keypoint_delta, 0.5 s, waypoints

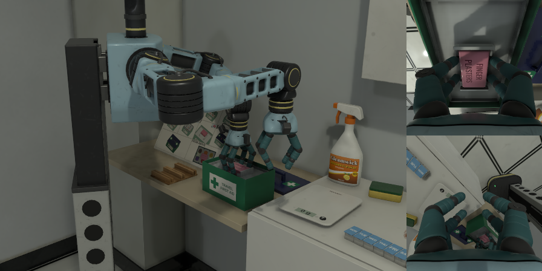R 190 417 1077, 0 100 0, -100 0 -3, 29, tips 19 -23 131, 19 23 131, -19 23 131, -19 -23 131. L 115 566 1416, 0 100 0, 77 0 63, 52, tips 19 34 131, 19 -34 131, -19 -35 131, -19 34 131. Base. Camera 669, 0 31 95, 100 0 0

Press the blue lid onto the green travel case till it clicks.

R500500500504500500495500500i500500500m500500500r500500500 L544460538503499503497499495t500500500i500500500m500500500r500500500 B500500499
